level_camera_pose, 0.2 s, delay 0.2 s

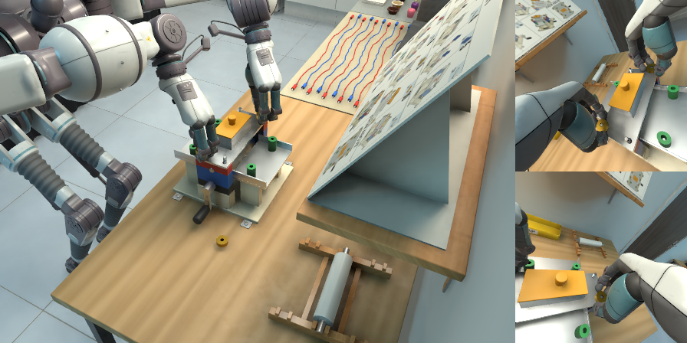R -125 632 760, 1 100 1, 47 1 -88, 24, tips 22 37 153, 34 81 154, 8 83 154. L 17 632 900, 0 100 2, -42 -1 91, 21, tips 19 -38 153, 34 -83 155, 8 -75 153. Base. Camera 1607, 1 68 73, 100 -1 0
R469658440501600501547501412024t500500500i500500500m500500500 L504658475500600502458499591021t500500500i500500500m500500500 B500500500

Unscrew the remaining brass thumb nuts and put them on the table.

R469658440500600499507499400000t503530489i498485495m500486495 L504658475499600501491499600000t507457481i497522492m500517492
